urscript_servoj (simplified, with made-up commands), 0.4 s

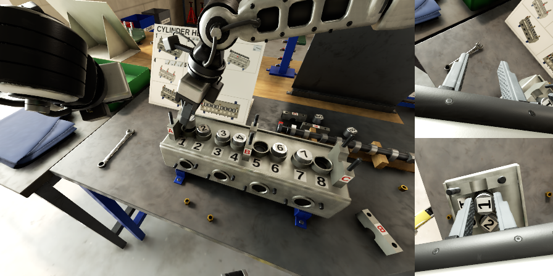R joints 114 27 -109 102 -74 59 11, 454 -20 170, 17 30 -94, 87 -50 0, 30. L joints 126 35 -112 132 -115 87 112, 442 143 239, 74 20 -65, 26 -97 0, 45. Torso joints 379. Base. Head -9 46. Camera 119 -13 433, 68 -11 -72, -16 -99 0
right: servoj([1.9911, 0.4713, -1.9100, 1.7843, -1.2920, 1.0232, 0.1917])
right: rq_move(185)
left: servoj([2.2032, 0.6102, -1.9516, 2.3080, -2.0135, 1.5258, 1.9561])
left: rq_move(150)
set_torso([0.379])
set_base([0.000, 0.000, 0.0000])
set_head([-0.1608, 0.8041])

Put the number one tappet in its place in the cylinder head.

right: servoj([1.9665, 0.4635, -1.9274, 1.7914, -1.3247, 0.9950, 0.2088])
right: rq_move(207)
